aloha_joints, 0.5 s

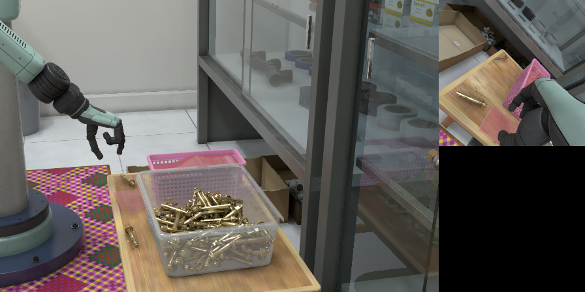R joints 106 107 41 92 -15 0 -107, 317 -304 118, 13 -4 -99, 98 15 12, 22, tips 15 20 124, 16 69 125, 6 43 74, -10 40 66, -21 39 59. Camera 228 -1834 706, 22 91 -35, 97 -23 2
[1.857, 1.868, 0.707, 1.598, -0.258, 0.004, -1.869, 0.23, 0.015, 0.020, 0.124, 0.016, 0.069, 0.125, 0.006, 0.043, 0.074, -0.010, 0.040, 0.066, -0.021, 0.039, 0.059]

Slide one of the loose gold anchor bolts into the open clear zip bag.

[1.578, 1.940, 0.667, 1.360, -0.226, 0.156, -1.793, 0.00, 0.016, 0.040, 0.120, 0.017, 0.050, 0.121, 0.006, 0.043, 0.070, -0.010, 0.040, 0.063, -0.021, 0.039, 0.057]
